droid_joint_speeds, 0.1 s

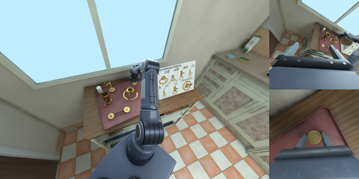R joints 41 49 4 67 -34 37 -150, 521 -592 19, 19 -22 -96, -75 -66 0, 52. L joints 45 -30 14 97 36 86 137, 325 263 500, 58 -47 -66, -30 -88 36, 110. Torso joints 572. Base. Head -47 49. Camera 25 -58 733, 45 -48 -76, -73 -68 0

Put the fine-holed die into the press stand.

[-0.10, -0.39, -0.01, 0.36, -0.01, 0.07, 0.10, 0.62, 0.00, -0.01, -0.01, 0.01, 0.00, 0.01, -0.01, 0.00, 0.001, 0.000, 0.000, 0.00, 0.00, 0.00]
